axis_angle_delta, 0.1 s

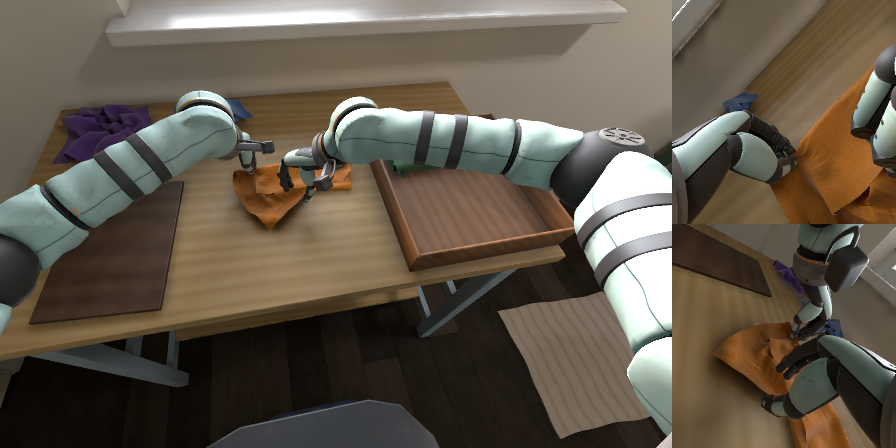R 571 -29 37, -11 12 -99, 74 67 0, 31, tips 13 18 104, 18 61 105, 3 62 105. L 656 58 20, -8 -8 -99, -100 4 8, 0, tips 13 -37 102, 18 -48 104, 4 -46 103. Base. Camera 200 -16 492, 53 -14 -84, -18 -98 5

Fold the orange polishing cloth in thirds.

right position: -0.4 0.2 -1.3; rotation: 0.52 0.48 0.70 0.8; gripper: 3.1; thumb: 0.0 0.1 0.0; index: 0.0 0.0 0.0; middle: 0.0 0.0 0.0
left position: 0.0 0.0 0.0; thumb: 0.0 -0.5 -0.2; index: 0.0 0.5 -0.2; middle: 0.0 0.0 0.0
base: 0.0 0.0 0.0
